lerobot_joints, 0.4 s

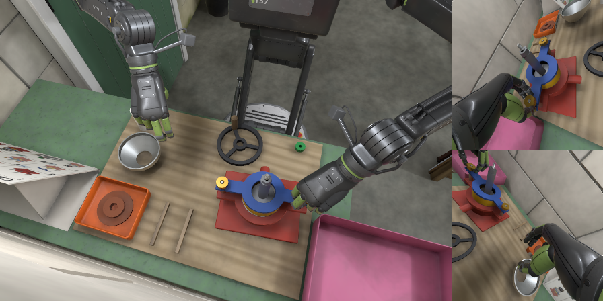R joints 82 63 -79 123 66 -65 40, 460 -197 204, 0 1 -100, 92 39 1, 45, tips 15 17 124, 24 77 126, 7 77 126, -10 40 66, -22 39 59. L joints 91 51 -101 98 89 -44 0, 531 169 146, 0 1 -100, -68 73 1, 20, tips 15 -29 124, 24 -64 126, 6 -64 125, -10 -41 59, -21 -40 54. Torso joints 453. Base. Camera 778 65 787, -43 -15 -89, -27 96 -3
{"right_j1.pos": 81.9, "right_j2.pos": 63.2, "right_j3.pos": -78.7, "right_j4.pos": 122.8, "right_j5.pos": 66.1, "right_j6.pos": -65.3, "right_j7.pos": 40.1, "right_grip.pos": 47, "right_thumb_x.pos": 14.7, "right_thumb_y.pos": 17.0, "right_thumb_z.pos": 124.2, "right_index_x.pos": 24.0, "right_index_y.pos": 76.8, "right_index_z.pos": 125.6, "right_middle_x.pos": 6.5, "right_middle_y.pos": 76.7, "right_middle_z.pos": 125.5, "right_ring_x.pos": -9.8, "right_ring_y.pos": 40.1, "right_ring_z.pos": 66.0, "right_little_x.pos": -21.7, "right_little_y.pos": 39.4, "right_little_z.pos": 59.1, "left_j1.pos": 91.3, "left_j2.pos": 50.5, "left_j3.pos": -100.6, "left_j4.pos": 97.7, "left_j5.pos": 88.8, "left_j6.pos": -43.6, "left_j7.pos": 0.4, "left_grip.pos": 21, "left_thumb_x.pos": 14.8, "left_thumb_y.pos": -29.0, "left_thumb_z.pos": 124.3, "left_index_x.pos": 24.4, "left_index_y.pos": -63.8, "left_index_z.pos": 125.9, "left_middle_x.pos": 5.6, "left_middle_y.pos": -63.6, "left_middle_z.pos": 125.0, "left_ring_x.pos": -10.0, "left_ring_y.pos": -40.7, "left_ring_z.pos": 59.4, "left_little_x.pos": -21.3, "left_little_y.pos": -39.9, "left_little_z.pos": 53.9, "t1.pos": 452.6, "forward.pos": 0.0, "left.pos": 0.0, "turn_left.pos": 0.0}

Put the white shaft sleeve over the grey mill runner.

{"right_j1.pos": 79.0, "right_j2.pos": 82.8, "right_j3.pos": -76.5, "right_j4.pos": 129.1, "right_j5.pos": 71.9, "right_j6.pos": -60.0, "right_j7.pos": 33.0, "right_grip.pos": 46, "right_thumb_x.pos": 14.6, "right_thumb_y.pos": 17.2, "right_thumb_z.pos": 124.2, "right_index_x.pos": 24.0, "right_index_y.pos": 76.7, "right_index_z.pos": 125.6, "right_middle_x.pos": 6.5, "right_middle_y.pos": 76.5, "right_middle_z.pos": 125.5, "right_ring_x.pos": -9.8, "right_ring_y.pos": 40.1, "right_ring_z.pos": 65.3, "right_little_x.pos": -21.6, "right_little_y.pos": 39.4, "right_little_z.pos": 59.2, "left_j1.pos": 91.3, "left_j2.pos": 50.4, "left_j3.pos": -100.7, "left_j4.pos": 97.6, "left_j5.pos": 88.8, "left_j6.pos": -43.7, "left_j7.pos": 0.4, "left_grip.pos": 5, "left_thumb_x.pos": 17.4, "left_thumb_y.pos": -53.6, "left_thumb_z.pos": 115.7, "left_index_x.pos": 21.8, "left_index_y.pos": -49.8, "left_index_z.pos": 121.6, "left_middle_x.pos": 5.4, "left_middle_y.pos": -53.4, "left_middle_z.pos": 120.9, "left_ring_x.pos": -10.0, "left_ring_y.pos": -41.8, "left_ring_z.pos": 56.3, "left_little_x.pos": -21.4, "left_little_y.pos": -41.3, "left_little_z.pos": 51.4, "t1.pos": 452.6, "forward.pos": -0.2, "left.pos": 0.0, "turn_left.pos": 0.0}
